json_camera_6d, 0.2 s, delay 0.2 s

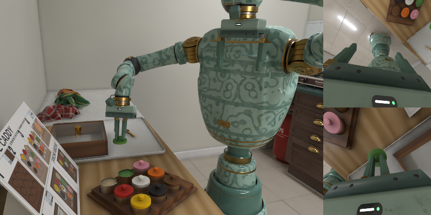R -161 111 983, -6 100 3, -99 -6 13, 14. L 217 -122 714, -2 96 28, -70 -22 68, 110. Base. Camera 1296, 2 -96 -27
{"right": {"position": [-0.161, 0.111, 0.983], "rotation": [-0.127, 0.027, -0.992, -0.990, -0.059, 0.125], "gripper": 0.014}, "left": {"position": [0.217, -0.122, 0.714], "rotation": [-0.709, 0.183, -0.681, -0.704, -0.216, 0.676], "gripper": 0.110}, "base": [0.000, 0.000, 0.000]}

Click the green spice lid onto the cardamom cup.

{"right": {"position": [-0.134, 0.141, 0.882], "rotation": [0.044, 0.032, -0.998, -0.999, -0.018, -0.045], "gripper": 0.000}, "left": {"position": [0.217, -0.122, 0.714], "rotation": [-0.709, 0.184, -0.680, -0.704, -0.216, 0.676], "gripper": 0.110}, "base": [0.000, 0.000, 0.000]}
